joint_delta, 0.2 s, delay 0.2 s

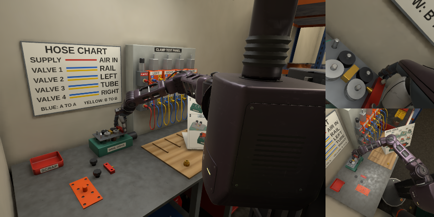R joints 88 81 -111 78 59 -44 62, 462 -567 95, -1 0 -100, 71 -70 -1, 78, tips 13 -6 105, 20 85 106, 5 85 105, -8 34 55, -18 32 50. Torso joints 727. Base. Camera 203 325 497, 4 -95 -30, -100 -5 4

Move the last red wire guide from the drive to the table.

R495497499497497505506492t500505500i500496500m500495500l500500500 B500500500
